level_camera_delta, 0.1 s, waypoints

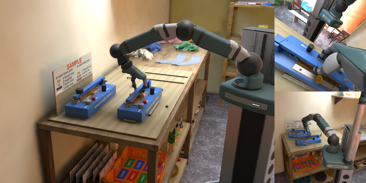R 15 589 1508, 2 99 14, 92 4 -39, 16, tips 15 29 125, 24 59 125, 7 61 125. Base. Camera 701, 0 37 93, 100 -1 0

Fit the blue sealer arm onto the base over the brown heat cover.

R500500499500499500507t500496500i500504500m500504500 B500500500
